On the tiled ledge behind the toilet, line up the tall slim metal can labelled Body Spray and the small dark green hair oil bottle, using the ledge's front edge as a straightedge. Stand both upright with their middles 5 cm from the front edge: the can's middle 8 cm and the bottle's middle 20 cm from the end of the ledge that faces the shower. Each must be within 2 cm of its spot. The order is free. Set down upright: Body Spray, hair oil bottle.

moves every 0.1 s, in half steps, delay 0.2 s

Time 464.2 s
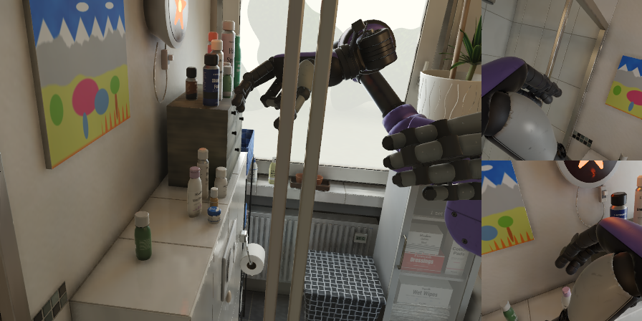C522 R513563501442568455429485569110t526508718i541643720m511646719r483571615l463569605e608534631 L577557411420544541558539571168t526518716i537318718m507317719r478316713l451319680e677600308

R423546455506492493500t500511500i500488500m500488500
R423548455506492493500t500511500i500495500m500488500
R421548457505494495500t500511500i500495500m500495500
R421546455505494495500t500511500i500497500m500496500
R422546453505494495500t500511500
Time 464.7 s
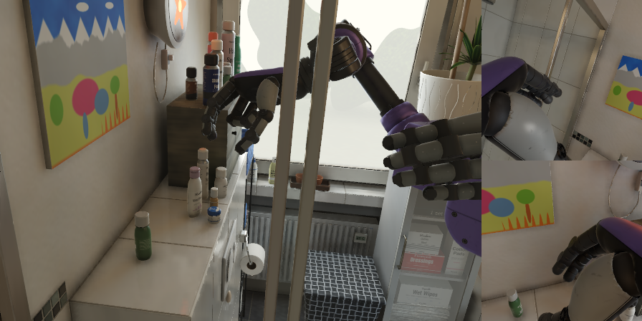C522 R492577488453578459424487563075t526525718i541627719m511627719r483571615l463569605e596526616 L577557411420544541558539571168t526518716i537318718m507317719r478316713l451319680e677600308

R421544455505494495500t500502500i500498500m500497500
R419544456503494497500t501511498i499493499m500493498r500500496l501500496
R419542456503494497500t500502500i500499500m500499500r499500500l500500499
R420542459502494499500t500511498i500496499m500497499r500500498l500500498
R423538457502496501500t499499501i501504501m500504501r500500503l500500502
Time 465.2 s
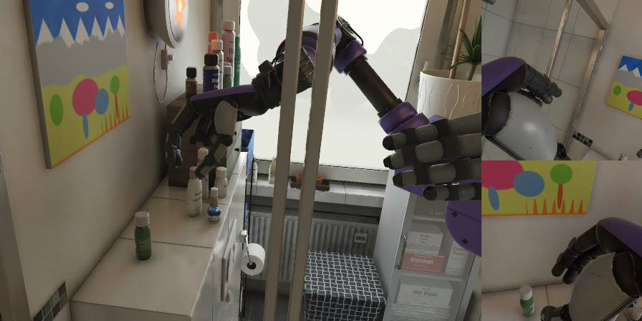C522 R471591476462585463419489558055t527539717i541620719m511621718r483570613l463569603e582521597 L577557411420544541558539572168t526518716i537318718m507317719r478316713l451319680e677600308

R429536463499498502500r500500502e428526417
R438530468e425544435
R450526478e439540445
R463524485
R480514490496498505500
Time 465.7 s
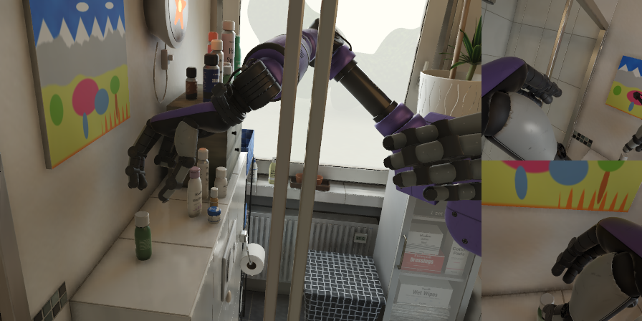C522 R452601465467588466418491556058t526540718i542624720m511624719r483570616l462569604e568525581 L577557411420544541558539571168t526518716i537318718m507317719r478316713l451319680e677600308

R495502495
R502494501
hold
hold
hold
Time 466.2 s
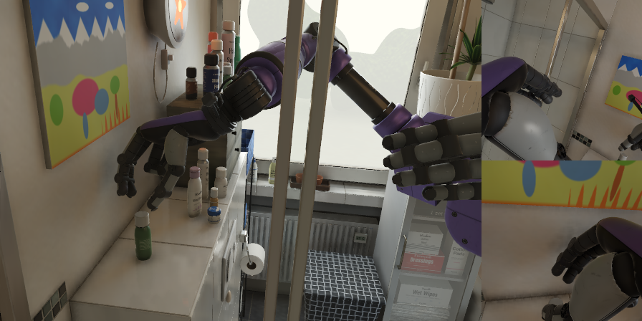C522 R447604463466587465417490555058t526540718i542624720m511624719r483570616l462569604e565527578 L577557411420544541558539571168t526518716i537318718m507317719r478316713l451319680e677600308

hold
R503494503
R505492505
hold
hold
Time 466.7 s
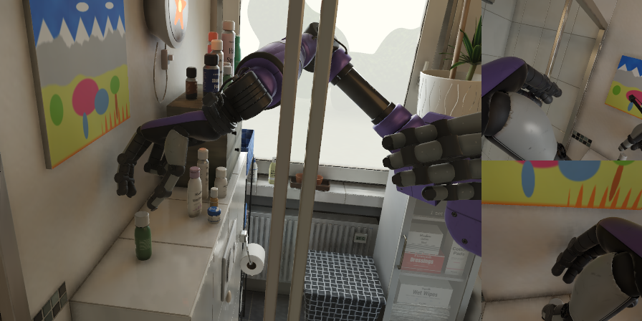C522 R447604463465587465417490555058t526540718i542624720m511624719r483570616l462569604e565528578 L577557411420544541558539571168t526518716i537318718m507317719r478316713l451319680e677600308

hold
R506520500t500505500i500495499m500495500
R508540500t501508499i499495499m500497499r500500499l501500499
R508556502t500504500i500496500m500498500r499500500l501500500
R504556501t500506499i500497500m500497500r500500499l501500499
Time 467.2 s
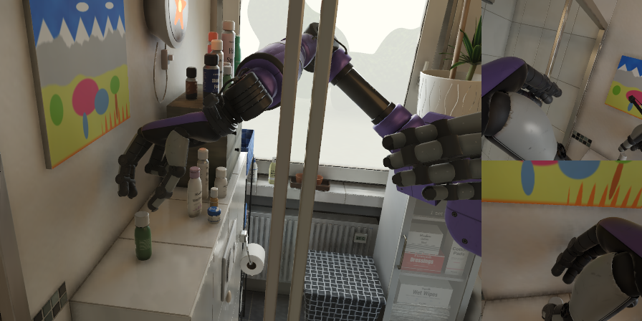C522 R448607463466587465417490555053t526542718i542621719m511622719r483570616l462569604e565528578 L577557411420544541558539571168t526518716i537318718m507317719r478316713l451319680e677600308

R503548503t501514497i499493498m500493498r500501495l500500496
R503534503t500499500i500501500m500499500r500500501l500499500
R503516503i500503501r500500502
Rl501500503
hold
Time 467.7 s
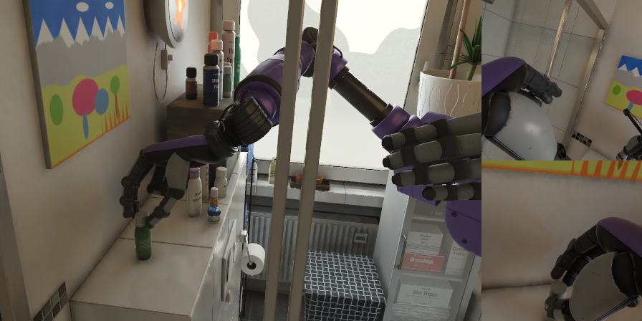C522 R448619463465587465418489556040t527551716i541617719m511617718r483570614l462568603e562531578 L577557411420544541558539571168t526518716i537318718m507317719r478316713l451319680e677600308

hold
Rt500508500i500491499m500492500
Rt500512500i500487499m500489500
Rt500512500i500487500m500489500
Rt500502500i500499500m500499500l500500499
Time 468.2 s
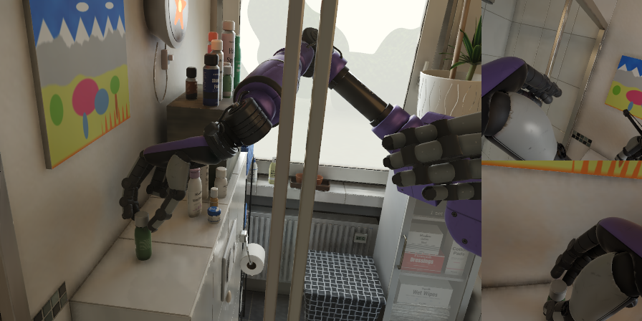C522 R448619463465587465417490555039t526549717i541614719m511615719r483570616l463568605e561531578 L577557411420544541558539571168t526518716i537318718m507317719r478316713l451319680e677600308

Rt501510497i499497498m500497498r500500496l500500497
Rt502521493i498492496m500492496r500500495l501500495
Rt503527491i498487496m500488495r500500495l502501495
R503496503t502524492r500500495l502501496
R505486504t502525492i498486496m499487495r500501495l501501496
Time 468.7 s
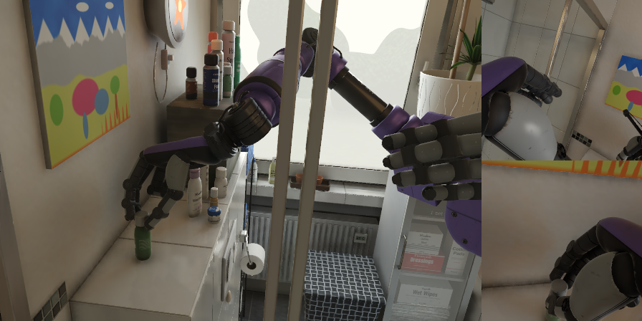C522 R448620463465587465417490556025t527558716i541608718m511609718r483570612l463569601e561531578 L577557411420544541558539571168t526518716i537318718m507317719r478316713l451319680e677600308

R507470504r500501495l500501496
R524460505r500501495l500501496
R548462505r499501495l500501496
R571472506r499501495l500501496
R588486506500502500500
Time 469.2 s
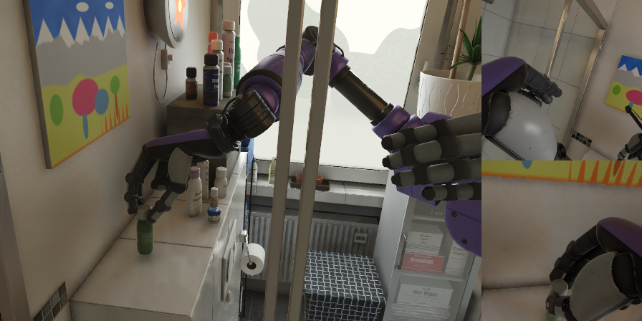C522 R451614463465587464417490555024t527558717i541607718m510609718r483571604l463571594e563530579 L577557411420544541559539571168t526518716i537318718m507317719r478316713l451319680e677600308

R590494507r500502497l500501497
R581500506
R567506507
R550516506r499503498l500501499
R530516504
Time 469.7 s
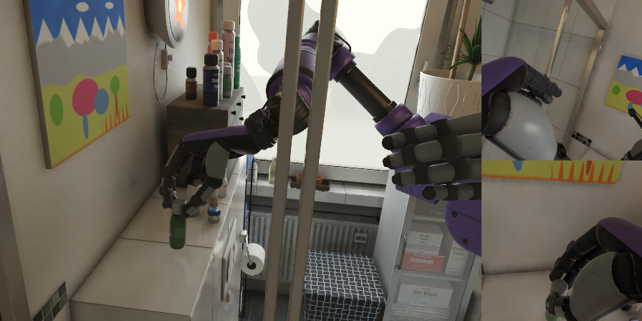C522 R472611464463586464418488557024t527558717i541607718m510609718r483573599l462572589e569526585 L577557411420544541559539571168t526518716i537318718m507317719r478316713l451319680e677600308

R513510504
hold
hold
hold
hold
